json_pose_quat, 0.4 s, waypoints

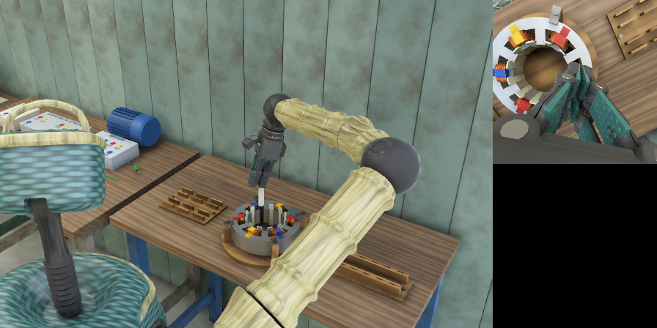R 795 -169 173, -10 23 -97, 92 40 0, 1. Camera -533 -434 1007, 85 19 -50, 21 -98 -1
{"arm": {"position": [0.795, -0.169, 0.173], "rotation": [0.109, -0.545, -0.828, -0.070], "gripper": 0.001}}

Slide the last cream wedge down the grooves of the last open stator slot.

{"arm": {"position": [0.796, -0.170, 0.167], "gripper": 0.000}}
